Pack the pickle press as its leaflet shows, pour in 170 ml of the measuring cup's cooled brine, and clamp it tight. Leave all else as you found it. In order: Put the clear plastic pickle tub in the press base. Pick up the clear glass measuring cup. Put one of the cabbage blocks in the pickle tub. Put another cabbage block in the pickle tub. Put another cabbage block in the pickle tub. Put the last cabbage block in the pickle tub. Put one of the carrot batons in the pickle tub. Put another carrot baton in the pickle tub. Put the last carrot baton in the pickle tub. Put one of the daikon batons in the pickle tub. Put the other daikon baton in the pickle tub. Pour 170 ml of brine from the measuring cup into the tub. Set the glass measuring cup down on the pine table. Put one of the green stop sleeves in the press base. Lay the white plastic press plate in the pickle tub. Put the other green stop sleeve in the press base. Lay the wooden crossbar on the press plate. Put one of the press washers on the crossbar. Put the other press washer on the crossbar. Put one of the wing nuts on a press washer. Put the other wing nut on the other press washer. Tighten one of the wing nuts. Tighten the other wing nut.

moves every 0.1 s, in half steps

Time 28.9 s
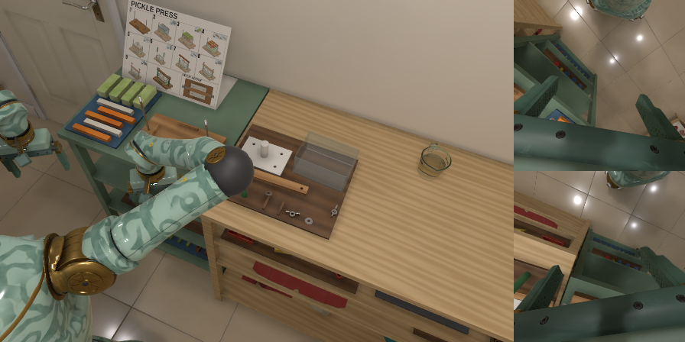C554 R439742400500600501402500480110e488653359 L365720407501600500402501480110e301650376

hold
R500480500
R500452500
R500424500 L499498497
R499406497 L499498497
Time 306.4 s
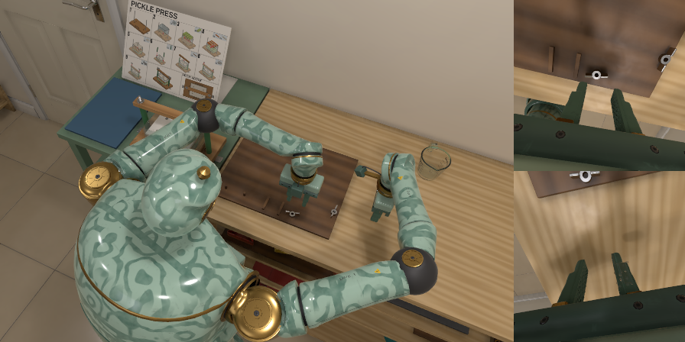C554 R590759401500600501537500593035e578694331 L533759410499600500592501461035e468703443

hold
hold
hold
hold
hold
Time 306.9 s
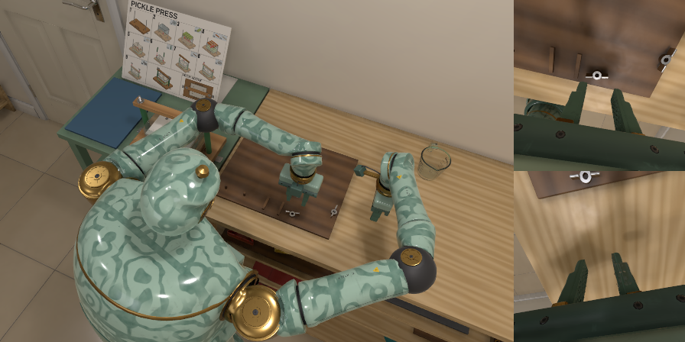C554 R590759401500600500537500593035e579694331 L533759411500600500592500461035e468703443

hold
hold
hold
hold
hold
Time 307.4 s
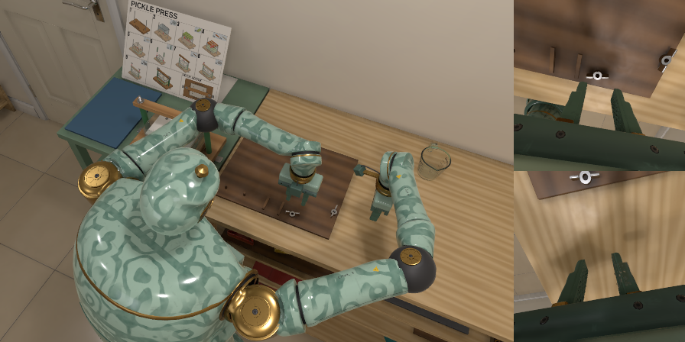C554 R590759402500600500537500593035e578694331 L533759411500600500592500461035e468703443

hold
hold
hold
hold
hold
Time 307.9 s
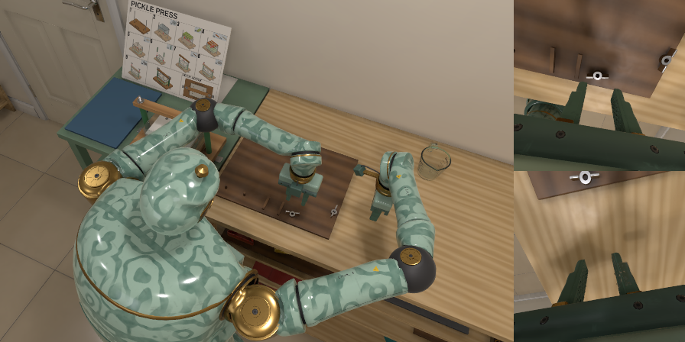C554 R590759402500600500537500593035e578694331 L533759411500600500592500461035e468703443

hold
hold
hold
hold
hold
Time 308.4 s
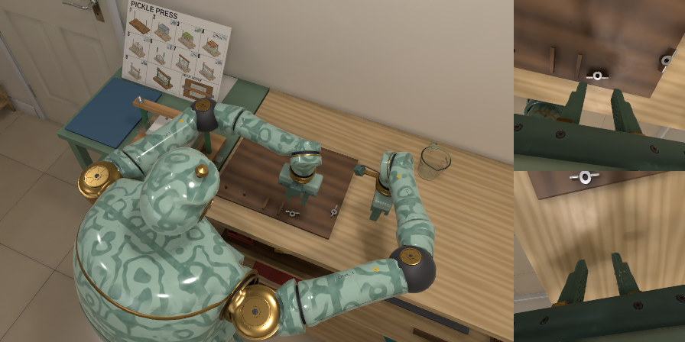C554 R590759402500600500537500593035e578694331 L533759411500600500592500461035e468703443

hold
hold
hold
hold
hold
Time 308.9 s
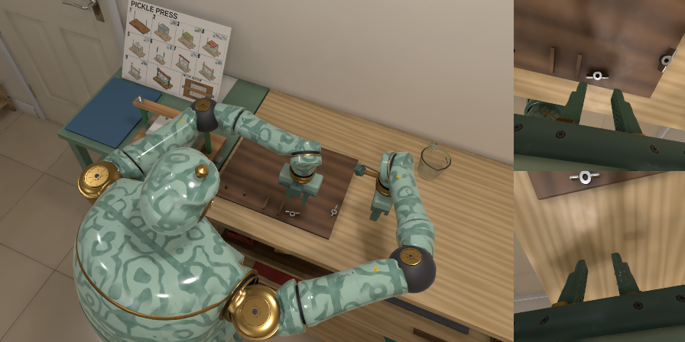C554 R590759402500600500537500593035e578694331 L533759411500600500592500461035e468703443

hold
hold
hold
hold
hold
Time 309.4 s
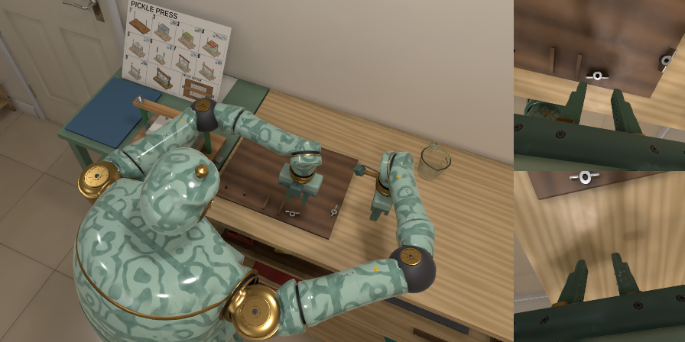C554 R590759402500600500537500593035e578694331 L533759411500600500592500461035e468703443

hold
hold
hold
hold
hold
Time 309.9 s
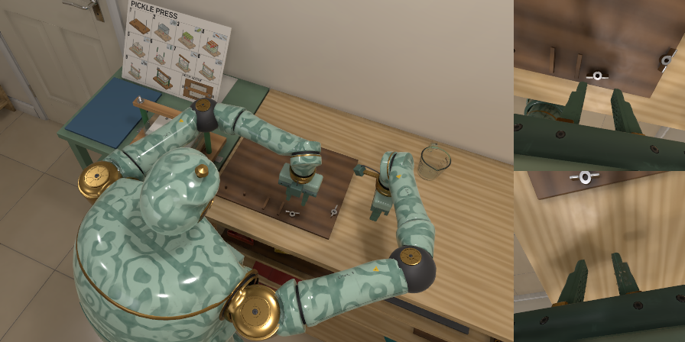C554 R590759402500600500537500593035e578694331 L533759411500600500592500461035e468703443

hold
hold
hold
hold
hold
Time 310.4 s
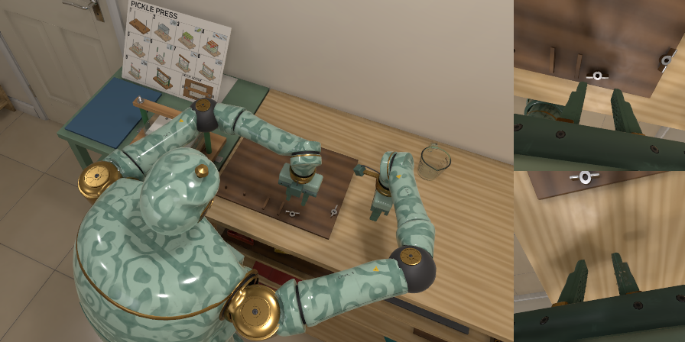C554 R590759402500600500537500593035e578694331 L533759411500600500592500461035e468703443

hold
hold
hold
hold
hold
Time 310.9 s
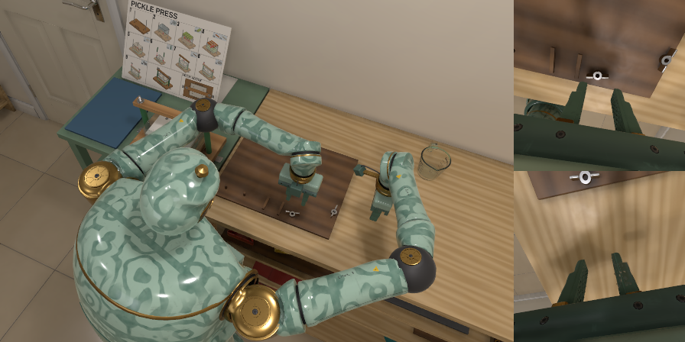C554 R590759402500600500537500593035e578694331 L533759411500600500592500461035e468703443

hold
hold
hold
hold
hold
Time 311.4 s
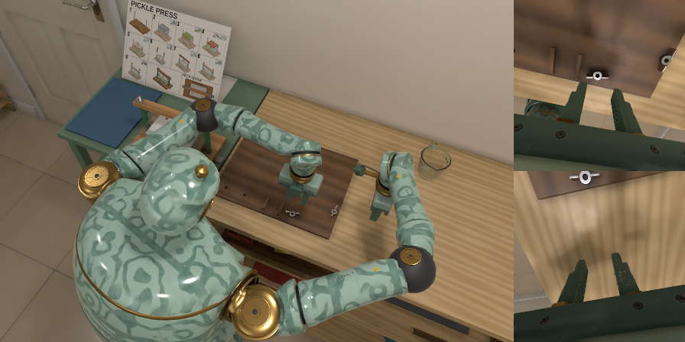C554 R590759402500600500537500593035e578694331 L533759411500600500592500461035e468703443

hold
hold
hold
hold
hold
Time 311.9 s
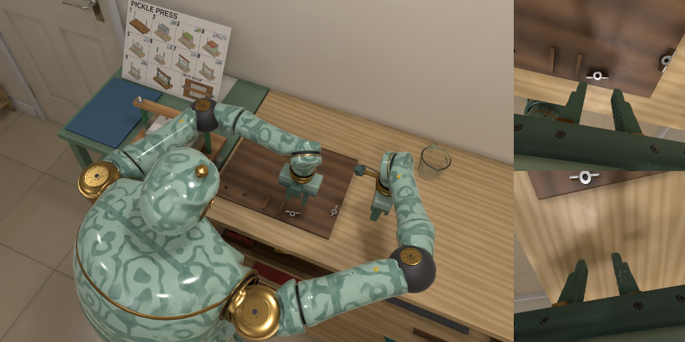C554 R590759402500600500537500593035e578694331 L533759411500600500592500461035e468703443

hold
hold
hold
hold
hold
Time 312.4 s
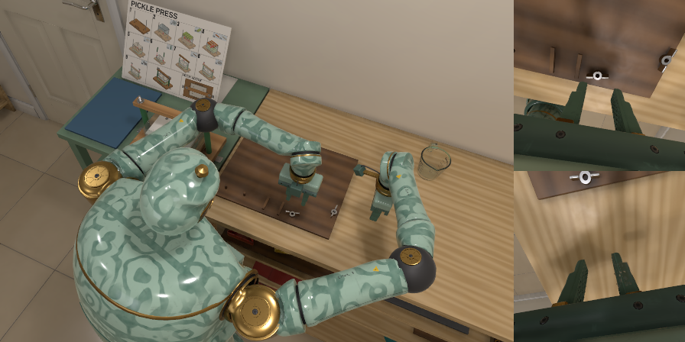C554 R590759402500600500537500593035e578694331 L533759411500600500592500461035e468703443

hold
hold
hold
L496514498500492500521
L495532497500482500500
